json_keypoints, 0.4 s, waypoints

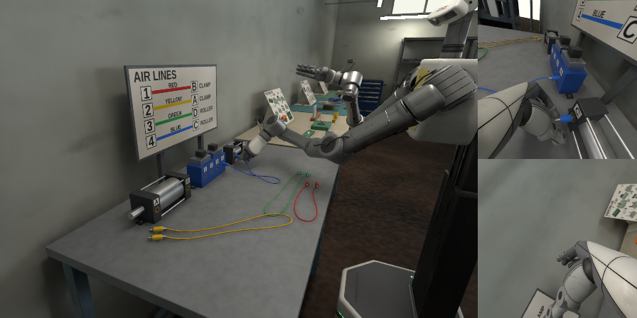R 588 -164 457, 74 65 17, 66 -75 3, 104, tips 9 -10 133, 25 112 135, 7 113 135, -11 113 131. L 816 93 40, 67 -16 -73, 3 -97 24, 0, tips 18 -41 122, 19 -62 123, 7 -49 67, -11 -46 60. Base. Camera 309 1232 490, 39 -86 -35, -91 -42 1
{"right": {"points": [499.6, -241.8, 436.3, 547.5, -117.0, 455.2, 628.9, -210.1, 459.1], "thumb": [8.8, -9.9, 133.1], "index": [24.9, 112.3, 134.9], "middle": [6.5, 112.7, 135.3], "ring": [-11.4, 113.1, 131.3]}, "left": {"points": [735.5, 111.5, 127.1, 816.1, 82.9, 42.3, 815.4, 102.3, 37.5], "thumb": [18.0, -40.6, 122.3], "index": [18.9, -62.1, 123.4], "middle": [7.4, -48.5, 67.3], "ring": [-10.8, -46.5, 59.9]}, "base": [0.0, 0.0, 0.000]}

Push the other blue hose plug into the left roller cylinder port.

{"right": {"points": [501.4, -241.8, 435.5, 549.3, -116.9, 454.4, 630.7, -210.0, 458.2], "index": [24.9, 112.2, 134.9], "ring": [-11.4, 113.0, 131.4]}, "left": {"points": [745.5, 111.3, 127.1, 826.1, 82.5, 42.3, 825.5, 101.9, 37.5], "thumb": [20.0, -55.5, 116.1], "index": [21.9, -48.0, 116.0], "ring": [-10.8, -45.7, 60.5]}, "base": [0.1, 0.0, 0.000]}
